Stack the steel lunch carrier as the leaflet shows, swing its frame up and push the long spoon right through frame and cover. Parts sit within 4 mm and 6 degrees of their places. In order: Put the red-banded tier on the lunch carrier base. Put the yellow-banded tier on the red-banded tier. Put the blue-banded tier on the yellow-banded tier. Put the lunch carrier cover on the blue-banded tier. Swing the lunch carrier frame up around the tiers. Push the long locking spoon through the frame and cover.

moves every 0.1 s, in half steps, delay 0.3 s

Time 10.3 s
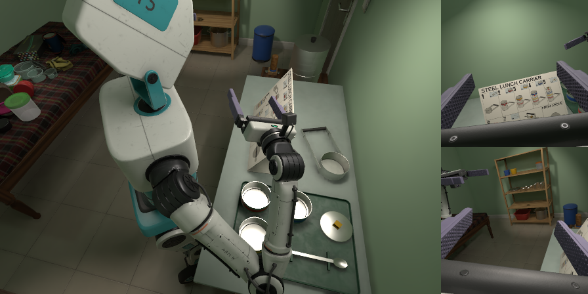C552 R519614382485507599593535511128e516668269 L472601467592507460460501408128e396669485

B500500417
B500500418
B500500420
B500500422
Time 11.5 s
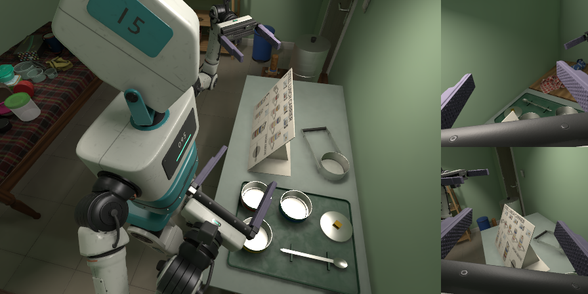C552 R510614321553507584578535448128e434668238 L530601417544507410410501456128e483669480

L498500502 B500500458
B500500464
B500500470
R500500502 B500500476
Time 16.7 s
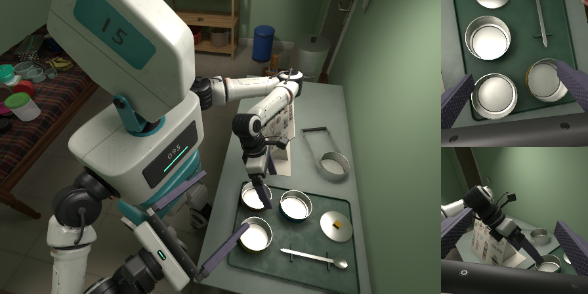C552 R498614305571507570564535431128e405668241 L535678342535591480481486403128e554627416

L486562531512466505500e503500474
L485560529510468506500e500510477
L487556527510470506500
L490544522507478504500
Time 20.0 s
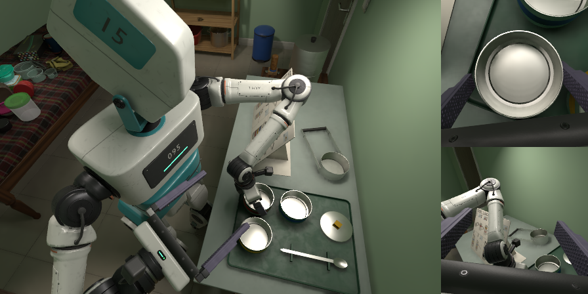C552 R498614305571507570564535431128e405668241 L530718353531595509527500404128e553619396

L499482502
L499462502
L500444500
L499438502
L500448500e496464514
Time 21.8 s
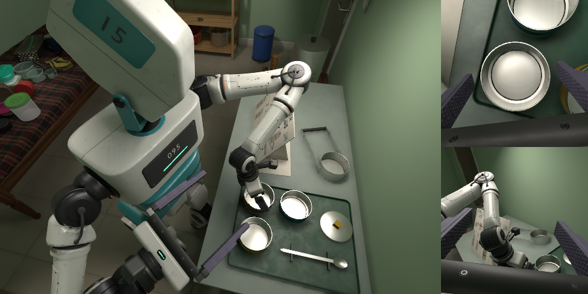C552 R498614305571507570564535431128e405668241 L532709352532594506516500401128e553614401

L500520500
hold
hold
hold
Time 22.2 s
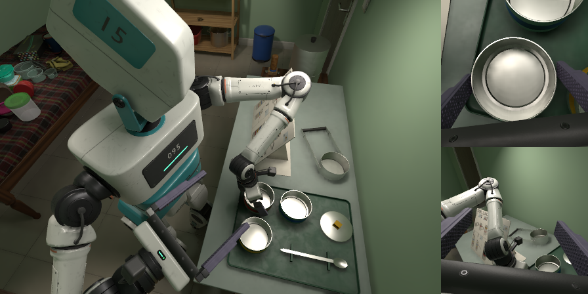C552 R498614305571507570564535431128e405668241 L532718352532594505516500401128e554620399

L500500500500500500460
L500500500500500500460e499494496
L500500500500500500460
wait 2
L500500500500500500490
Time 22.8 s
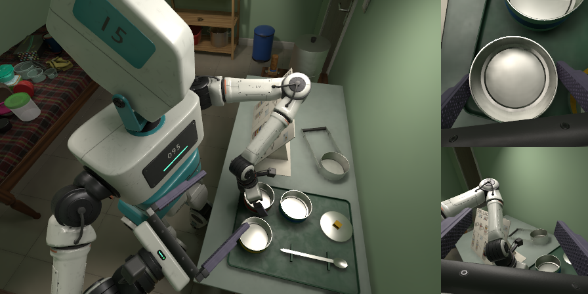C552 R498614305571507570564535431128e405668241 L532718352533594505516500401128e554619399

L500490500500500500490
L500470500500500500490
L502442499
L509418502
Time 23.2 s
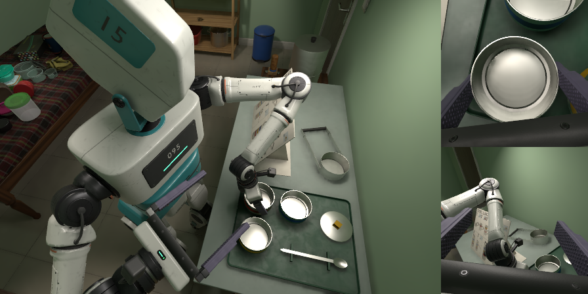C552 R498614305571507570564535431128e405668241 L532718352533594505516500401115e554619399

L528414503e491444548
L554424506e488452560
L576440505
L591454507
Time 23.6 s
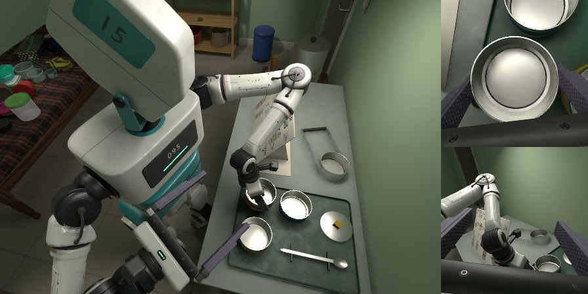C552 R498614305571507570564535432128e405668241 L534704353533594505516500401115e552609406

L596464508
L598468509
L599472511
L599478518e493502533
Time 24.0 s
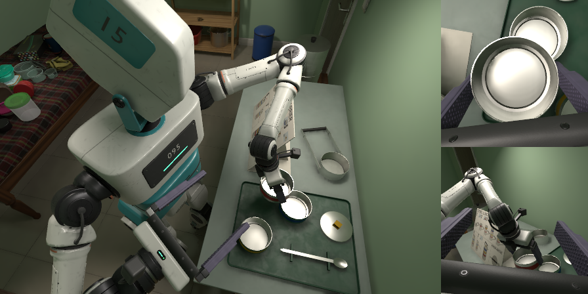C552 R498614305571507570564535432128e405668241 L551692354532595505516500401115e550606421

L598488524e494504531
L596498531e496512528
L593512540e497518526
L588524548e496522530
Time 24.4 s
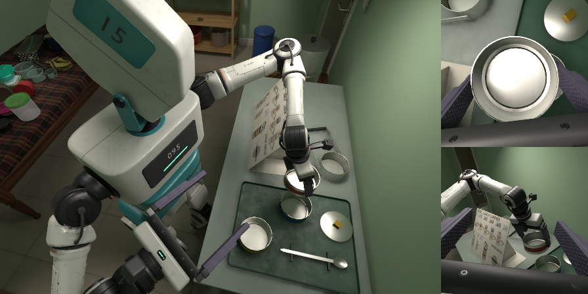C552 R498614305571507570564535431128e405668241 L573687358532595505516500401115e549607428

L577532553e496522528
L567540552e495522526
L550538546
L532528532
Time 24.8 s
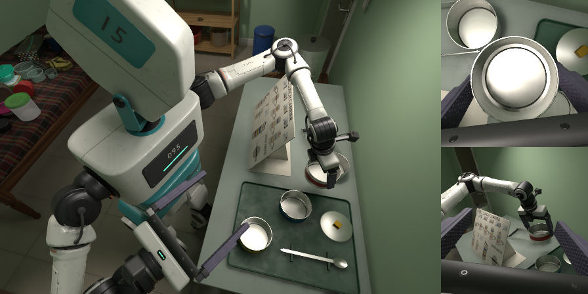C552 R498614305571507570564535431128e405668241 L593690367532595505516500401115e548611434

L518516518500500500500
L507506509
hold
hold
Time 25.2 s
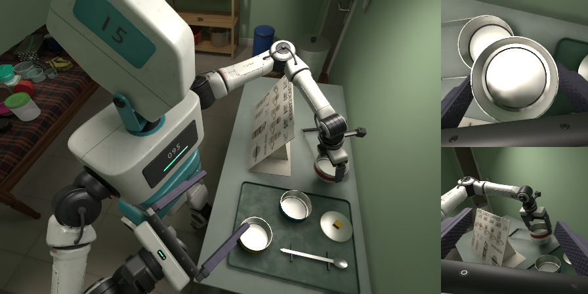C552 R498614305571507570564535431128e405668241 L603698376532595505516500401115e547615437

hold
L514502513
L530506527
L543512540
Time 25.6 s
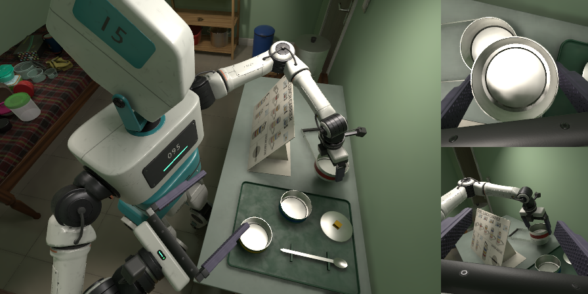C552 R498614305571507570564535431128e405668241 L603698377532595505516500401115e547615437

L548514545499500498500
L546514543
L538516537
L523520523
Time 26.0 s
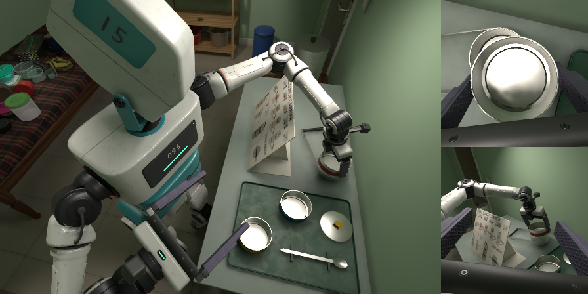C552 R498614305571507570564535431128e405668241 L612700384532595505516500401115e547617439

L511524509
L505522503
L500516500e504500493
L500510500e501494496
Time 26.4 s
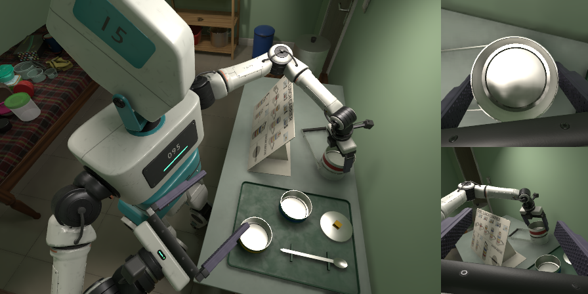C552 R498614305571507570564535431128e405668241 L617705390533594505516500401115e547620440

Le501500498
hold
hold
L500504500500500500513
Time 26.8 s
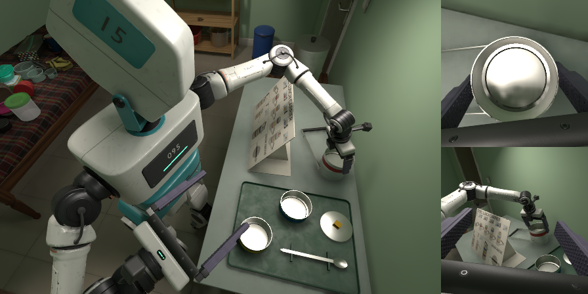C552 R498614305571507570564535431128e405668241 L617707390533594505516500401115e547620439

hold
hold
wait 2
L500500500
L498494501
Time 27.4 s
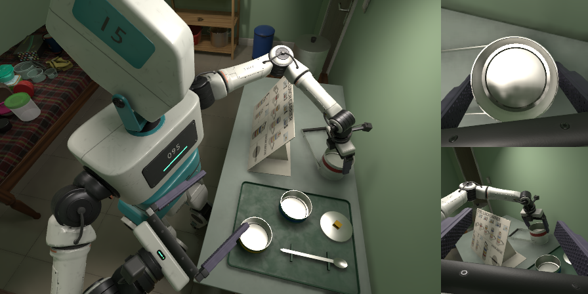C552 R498614305571507570564535431128e405668241 L617707390533594505516500401128e547620439

L498478501
L499456498
L493432491498502501500
L484422482500506500500
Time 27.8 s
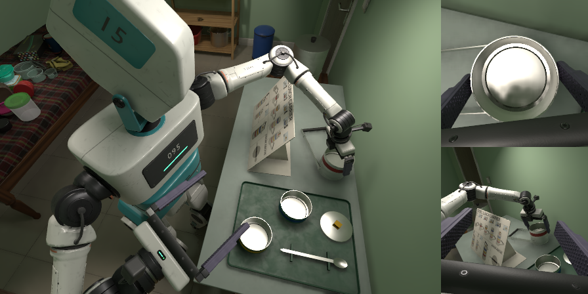C552 R498614305571507570564535431128e405668241 L617706390533594506516500401128e547619439

L465442458500512500500
L445470430500518500500e501478489
L436490421500522500500
L433498419500524500500
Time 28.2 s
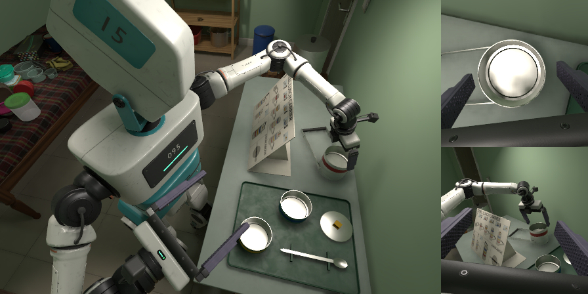C552 R498614305571507570564535432128e405668241 L612691383533594502509499400128e545615441

L433502417500524500500
L431502420501524502500
L430502420501524502500e510484464
L426504423498524501500e509484460
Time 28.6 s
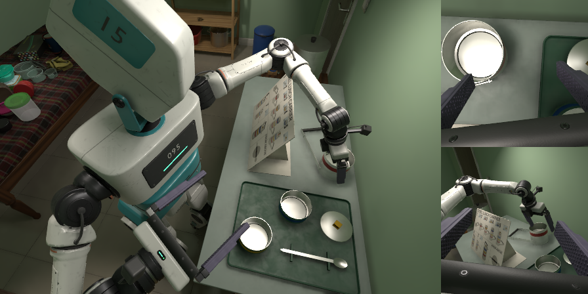C552 R498614305571507570564535432128e405668241 L599690367534594498493500400128e547613437

L423506426498524501500
L422508431500524500500
L419512434500524500500
L415514437498524501500e507492452
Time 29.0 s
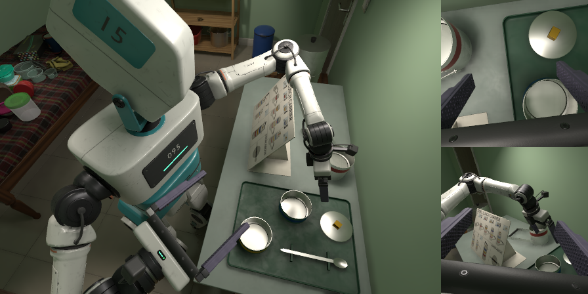C552 R498614305571507570564535431128e405668241 L580691348533594491473500404128e550610428

L413516442498524501500
L412516446500524500500
L411520449501522502500
L409522451499522502500
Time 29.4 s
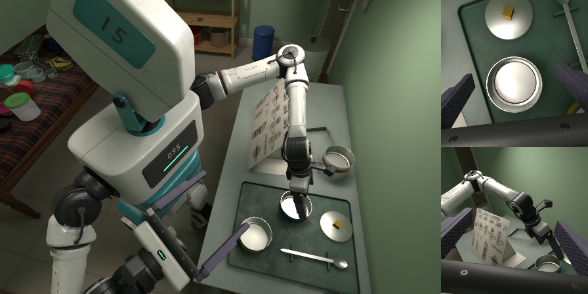C552 R498614305571507570564535431128e405668241 L564694336531594485458500409128e551608417

L408522453498524501500e498500436
L408520453500524500500e494496429
L413520456500522500500
L420520460498520501500
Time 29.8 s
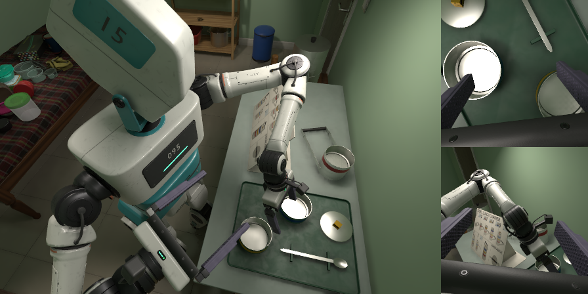C552 R498614305571507570564535431128e405668241 L544698325528594480443500418128e552609403

L439514469498516501500
L461508480500510500500
L483504490
L495502497499502502500
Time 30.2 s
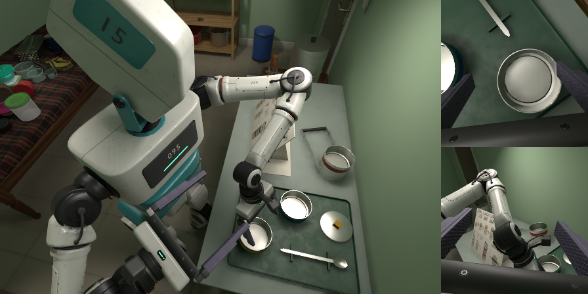C552 R498614305571507570564535431128e405668241 L527702316525594476431500427128e550610389

hold
hold
L498520501
L496542501502500499500
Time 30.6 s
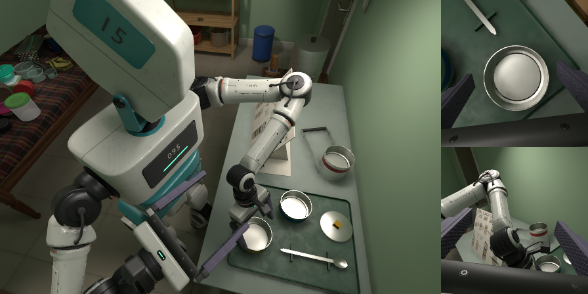C552 R498614305571507570564535431128e405668241 L525703315524594475430499429128e550611387

L498552501e498526478
L500554500
L501548502
L499538502
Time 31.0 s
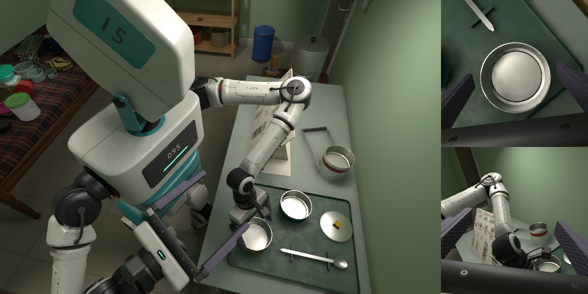C552 R498614305571507570564535431128e405668241 L524710315524594476430500429128e550615384

L500520500
L500506500
hold
hold
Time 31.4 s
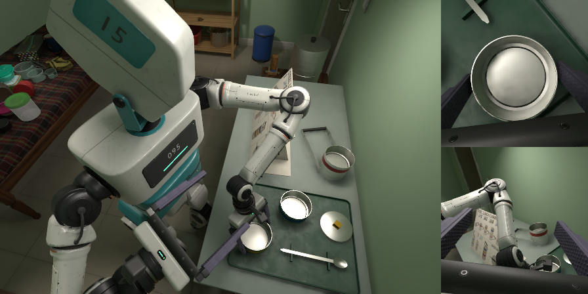C552 R498614305571507570564535431128e405668241 L524718315524594476429500429128e550620383

L500500500500500500460
L500500500500500500460
L500500500500500500460
L500500500500500500460
L500500500500500500490
L500500500500500500490
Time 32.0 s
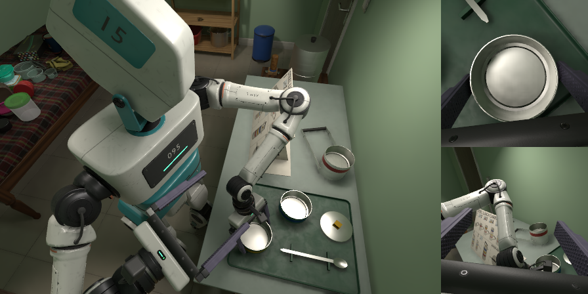C552 R498614305571507570564535431128e405668241 L524718315524594476430500429115e550621383

L502496499500500500490
L502480501
L508458506500498500500
L527446523500496500500e506458542
L549442540500494500500e510454570
L565448552500492500500e511466590
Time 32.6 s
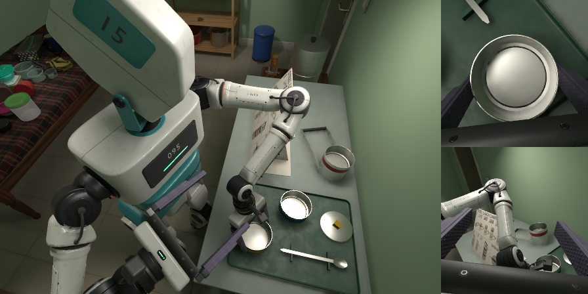C552 R498614305571507570564535432128e405668241 L525715315524594476430500429115e551618385

L572452556500490500500e506474596
L573454558500490500500e498476594
L573454558502490499500e492480590
L575456558502490499500e487484587
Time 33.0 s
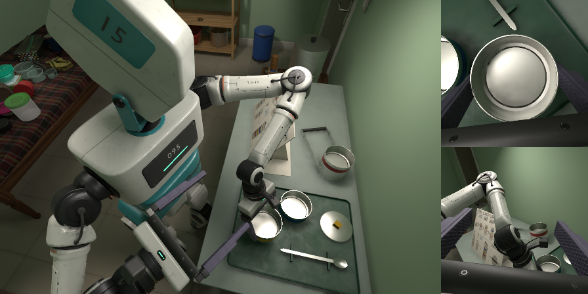C552 R498614305571507570564535432128e405668241 L536703325525594477433500425115e553610404

L575456558502490499500
L573456558500490500500
L575458558499490498500
L578464561501490498500
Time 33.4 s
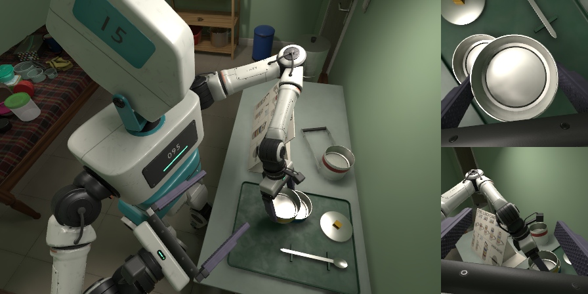C552 R498614305571507570564535432128e405668241 L554692339527594479440500420115e550607424

L578470561502490499500
L580478562500488500500e480510547
L580486562500488500500e481510543
L581492564499490498500e483514536
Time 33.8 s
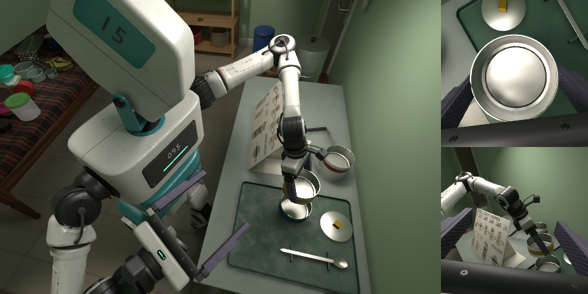C552 R498614305571507570564535432128e405668241 L569685351529594481445500417115e545609439

L579500565501490498500
L576506562501490498500
L569512553502490499500
L553512541
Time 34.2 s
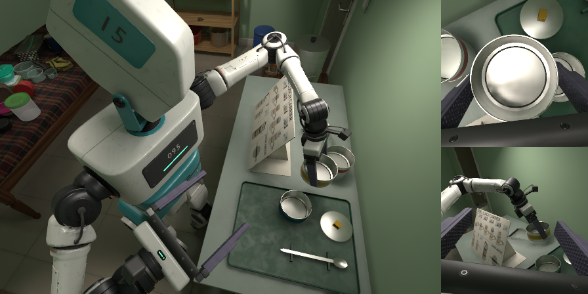C552 R498614305571507570564535431128e405668241 L587682365530594483452499412115e541612448

L534508526499496498500
L516502512
hold
hold
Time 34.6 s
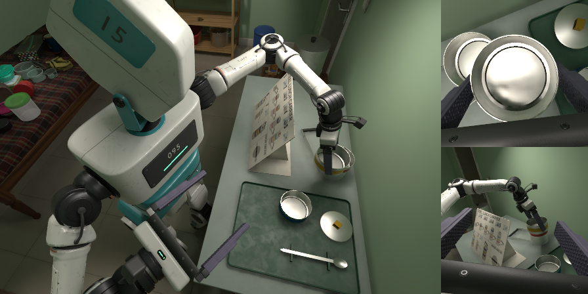C552 R498614305571507570564535431128e405668241 L600685376531594485457500410115e540615450

hold
L514504513
L532508526
L546512537
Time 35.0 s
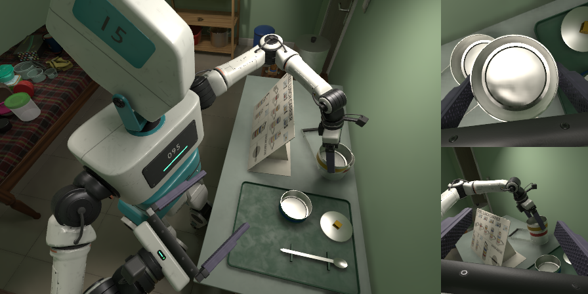C552 R498614305571507570564535431128e405668241 L601685377531594485457500410115e540615450

L551514542
L548516538
L542518532e507498490
L529520521502498499500
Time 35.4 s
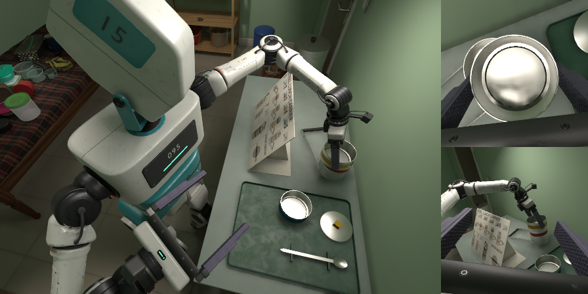C552 R498614305571507570564535431128e405668241 L612688386531594485457500410115e540617451

L513522511
L501524504
L500518500
hold
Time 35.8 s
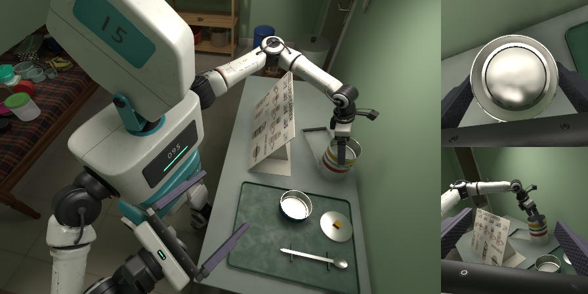C552 R498614305571507570564535431128e405668241 L617693390531594486458500409115e541617449

L500502500
hold
hold
L498504501500500500513
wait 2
L500502500
